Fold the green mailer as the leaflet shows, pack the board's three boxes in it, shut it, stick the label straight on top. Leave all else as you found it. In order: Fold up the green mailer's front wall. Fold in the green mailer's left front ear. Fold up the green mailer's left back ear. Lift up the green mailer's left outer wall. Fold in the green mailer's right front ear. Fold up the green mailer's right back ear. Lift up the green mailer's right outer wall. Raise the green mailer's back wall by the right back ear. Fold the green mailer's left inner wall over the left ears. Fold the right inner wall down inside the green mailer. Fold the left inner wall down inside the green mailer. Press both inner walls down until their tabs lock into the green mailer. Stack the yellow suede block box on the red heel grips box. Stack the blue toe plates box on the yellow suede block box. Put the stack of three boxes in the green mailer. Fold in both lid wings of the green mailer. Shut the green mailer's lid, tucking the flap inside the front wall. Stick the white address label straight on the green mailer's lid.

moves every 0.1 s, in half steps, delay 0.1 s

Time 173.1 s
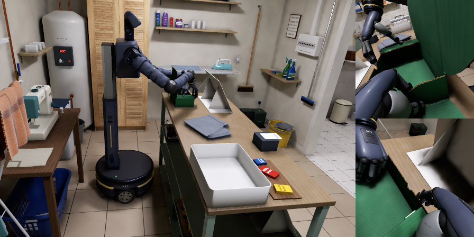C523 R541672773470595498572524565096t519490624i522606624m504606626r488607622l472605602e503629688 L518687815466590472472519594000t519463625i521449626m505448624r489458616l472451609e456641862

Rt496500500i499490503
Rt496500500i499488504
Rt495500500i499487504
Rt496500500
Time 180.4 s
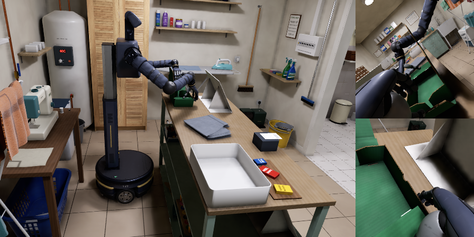C523 R541675769470595496573525564096t515484622i521606624m504606626r488607622l472605602e501630685 L511655843509588454484547587039t515478624i521423625m504424625r487423621l472421609e430635882

L505498580496500501500t500504501
L506508552496502501500
L508508524
Rt500538506
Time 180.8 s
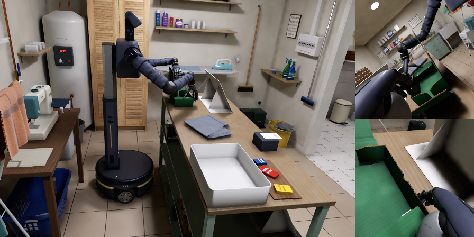C523 R541675769470595496573525563096t515484622i521606624m504606626r488607622l472605602e501630685 L510654857509586450484551585044t515483625i521423625m504424625r487423621l472421609e432631884

L506504501502500500500
hold
L506508503
Rt500538505 L505520507
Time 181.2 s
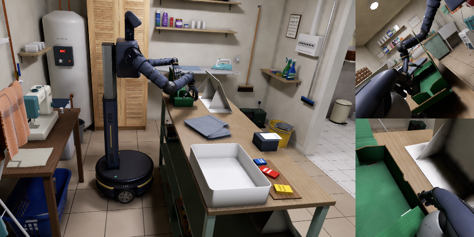C523 R541675769470595496573525563096t515484622i521606624m504606626r488607622l472605602e501630685 L510654858509587451485550585044t515483625i521423625m504424625r487423621l472421609e432631884

L506540511
L506562513
Rt499538505 L506578509
L506584501e509518485
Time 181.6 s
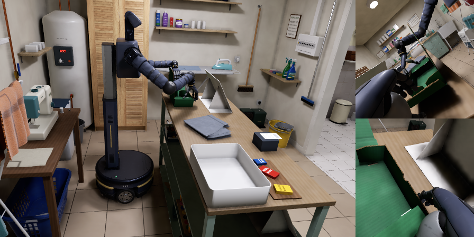C523 R541675769470595496573525563096t515485622i521606624m504606626r488607622l472605602e501630685 L510663860509587451485550585044t515483625i521423625m504424625r487423621l472421609e433633883

Rt499537505 L507578495e511516486
Rt499537505 L507558493
Rt499536505 L509538487
L509522473
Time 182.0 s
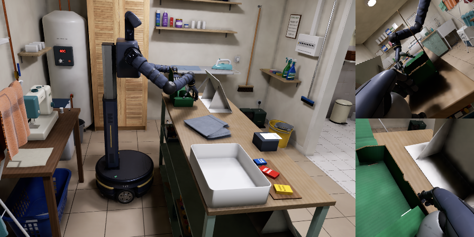C523 R541675769470595496573526563096t515485622i521606624m504606626r488607622l472605602e501630685 L511677858509587451485550585044t515483625i521423625m504424625r487423621l472421609e435637879

L512510458498502500500
Rt499535506 L515500442490502498500
L517494432482500498500m499499500
Rt499534506 L518486428478498498500
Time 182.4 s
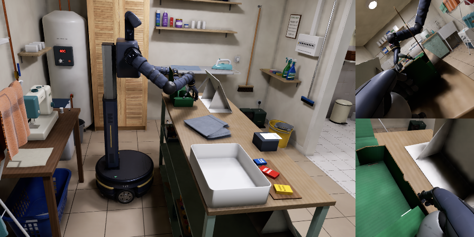C523 R541675769470595496573525563096t515484622i521606624m504606626r488607622l472605602e501630685 L512678848509584447486554583044t515483625i521423625m504424625r487423621l472421609e435640876

L518478430478500498500
Rt499535506 L518476430482500497500m500499500
Rt499536506 L518476430488500498500e499516485
L516484428e500512488
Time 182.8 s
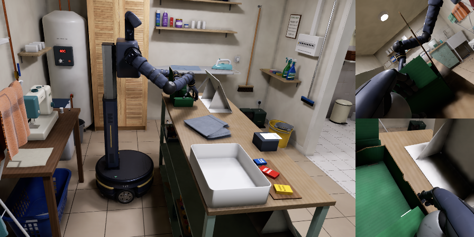C523 R541675769470595496573525563096t515484621i521606624m504606626r488607622l472605602e501630685 L515673832511575435487566574044t515483625i521424625m504424625r487423621l472421609e435645871

Rt499537506 L517494432504500503500
L515506446518500503500
Rt500537506 L512516462527500505500i501497501
Rt500538505 L508520479533500507500
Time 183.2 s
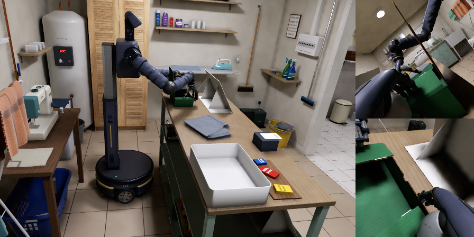C523 R541675769470595496573525563096t514484622i521606624m504606626r488607622l472605602e501630685 L518671819510580441487560579044t515483625i521424625m504425624r487423621l472421609e436647869

L507522493533500507500i501500500
L506520499529500506500i500501500
L506516501522500504500m500499501
L506510503512500502500
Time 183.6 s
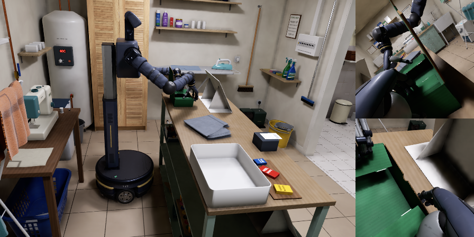C523 R541675769470595496573526563096t515485622i521606624m504606626r488607622l472605602e501630685 L518674817507591460485541590045t515483625i522423626m504422625r487423621l472421609e438644871

Rt499537505 L506508503i499500500
Rt499536505 Lm501501501
Rt499535505
Rt499535505 L507508497502498509500t500494500m500501500r500505500l500504500
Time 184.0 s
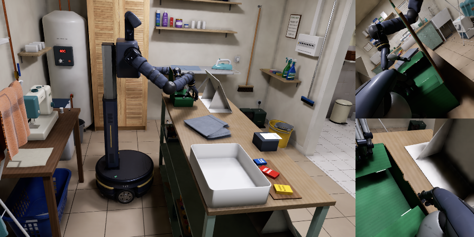C523 R541675769470595496573525563096t515485622i521606624m504606626r488607622l472605602e501630685 L518675818507593463484538591046t515483625i521423626m504421626r487423621l472421609e438643872

Rt499534505 L507510485506496524500m500501499
L504514478511496535500t500494500r500505500l500504500
Rt499533506 L503522486514500542500t500495500r500499500l500504500
Rt498532506 L500530492512504541500t502491498i500504499m500503499r500501500l500502500
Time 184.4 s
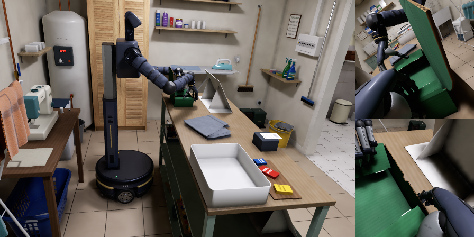C523 R541675769470595496573525563096t515485622i521606624m504606626r488607622l472605602e501630685 L517676815491595469476528593042t513480625i521423626m504423625r487427621l472425609e442642870

L499530496509506536500
L498528500506504530500t502490498i500504500r500501500
L500526502502502521500t502490498r500501500
Rt499535507 L502524502500502512500t502490498i500503500m500501500
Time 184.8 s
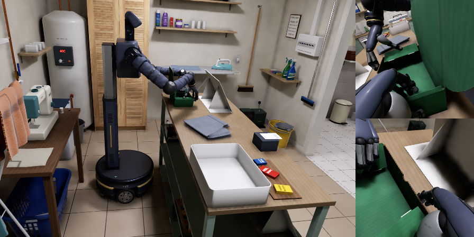C523 R542675769470595496573525563096t514483621i521606624m504606626r488607622l472605602e501630685 L515681815467591475474516595035t514476624i520427625m504425625r487426621l472427609e451640867

Rt499535506 L501520504499500506500t502489498i500503499m500502500
Rt499535506 L501516504t501489498i500503499m500503500r500502500
Rt499536506 L503512505t501489498i500503500
L503510505t501490498i500503500m500503500
